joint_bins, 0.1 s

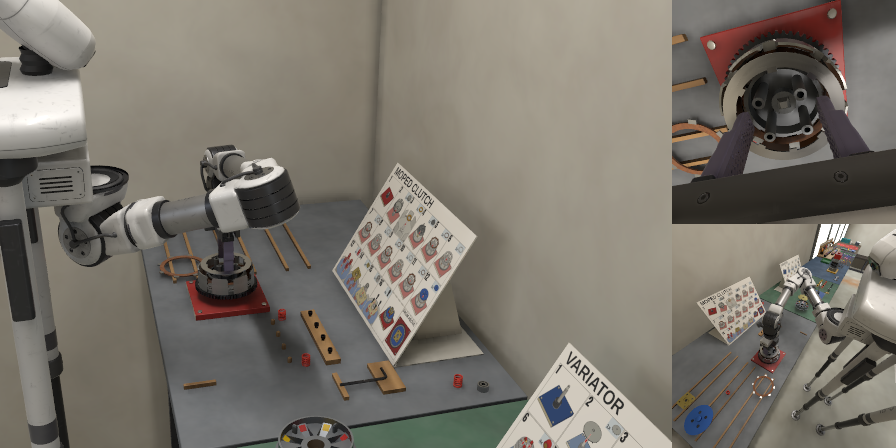R joints 41 109 -85 140 -74 80 98, 505 158 99, 1 -1 -100, -1 -100 1, 61. Torso joints 641. Base. Camera 229 -1472 903, 28 87 -40, 95 -30 3

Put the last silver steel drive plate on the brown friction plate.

128 128 127 128 127 127 128 145 128 128 128 128
